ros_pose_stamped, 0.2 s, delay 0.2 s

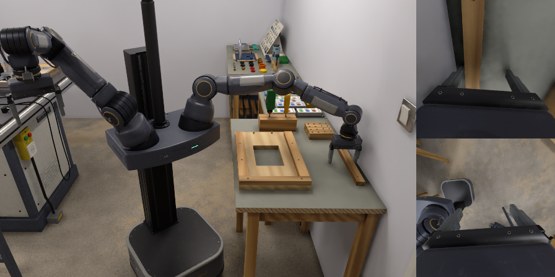R 206 -483 401, 0 0 -100, 0 -100 0, 110. L 549 590 16, 0 0 -100, -61 -79 0, 96. Base. Camera 1216 -540 810, -73 47 -49, 55 83 -2
right_pose: {position: {x: 0.2059, y: -0.4831, z: 0.4014}, orientation: {x: 1.000, y: 0.000, z: -0.001, w: 0.000}}
right_gripper: {position: 0.1100}
left_pose: {position: {x: 0.5491, y: 0.5900, z: 0.0160}, orientation: {x: -0.946, y: 0.323, z: 0.001, w: 0.002}}
left_gripper: {position: 0.0955}
base: {forward: 0.0000, left: 0.0000, turn_left: 0.000}

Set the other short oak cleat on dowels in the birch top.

right_pose: {position: {x: 0.2061, y: -0.4832, z: 0.4013}, orientation: {x: 1.000, y: 0.000, z: -0.001, w: 0.001}}
left_pose: {position: {x: 0.5493, y: 0.5899, z: 0.0163}, orientation: {x: -0.946, y: 0.323, z: 0.002, w: 0.002}}
left_gripper: {position: 0.0286}
